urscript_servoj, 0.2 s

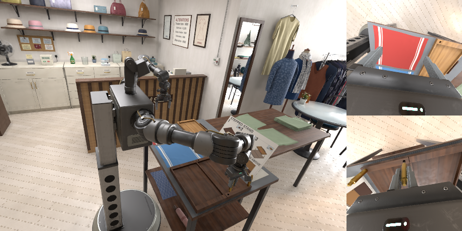R joints 114 62 -129 96 -71 9 31, 475 -514 118, 0 0 -100, -100 -1 0, 15. L joints 130 48 -127 131 -69 15 77, 410 330 212, 0 0 -100, 100 0 0, 110. Torso joints 743. Base. Camera -165 -959 854, 42 79 -45, 90 -43 8
servoj([1.9878, 1.0856, -2.2481, 1.6779, -1.2463, 0.1602, 0.5437]) # right
rq_move(219) # right
servoj([2.2623, 0.8439, -2.2178, 2.2857, -1.2040, 0.2662, 1.3409]) # left
rq_move(0) # left
set_torso([0.743])
set_base([0.000, 0.000, 0.0000])

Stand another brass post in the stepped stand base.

servoj([1.9590, 1.0802, -2.2457, 1.6760, -1.2229, 0.1480, 0.5509]) # right
rq_move(255) # right
servoj([2.2618, 0.8436, -2.2180, 2.2848, -1.2039, 0.2662, 1.3403]) # left
set_base([0.000, 0.000, 0.0002])
